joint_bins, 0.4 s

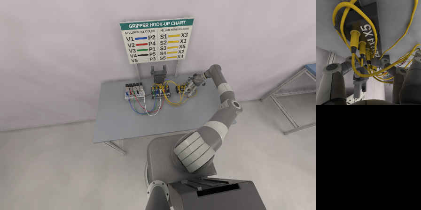R joints 64 108 94 54 146 -95 32, 691 -229 914, 19 66 -73, -95 32 4, 12, tips 0 -19 158, 30 125 157, 0 17 160, -30 122 160. Torso joints 909. Base. Camera 7 146 1762, 51 -8 -86, -15 -99 0

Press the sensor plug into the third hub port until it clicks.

128 128 128 127 128 128 127 0 128 130 127 128 128 128 128 123 127 128 128 128 128 128 128 128
